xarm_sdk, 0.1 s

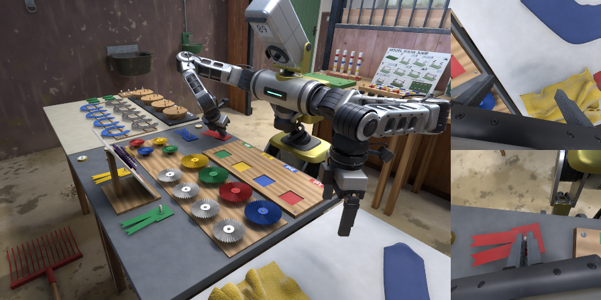R 194 -223 26, -53 -19 -83, -33 94 0, 6. L 410 480 142, 0 0 -100, 64 77 0, 110. Base. Camera 893 721 537, -54 -71 -45, -80 60 0
right.set_servo_cartesian([193.6, -223.0, 26.2, -179.9, -34.2, -160.7])
right.set_gripper_position(48)
left.set_servo_cartesian([409.6, 480.1, 141.6, -179.9, -0.2, 140.0])
left.set_gripper_position(850)
base.move(0.0, 0.0, 0.0)

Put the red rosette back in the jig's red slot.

right.set_servo_cartesian([193.6, -223.0, 26.4, -179.9, -34.1, -160.7])
right.set_gripper_position(0)
left.set_servo_cartesian([409.6, 480.1, 141.7, -179.9, -0.1, 140.0])
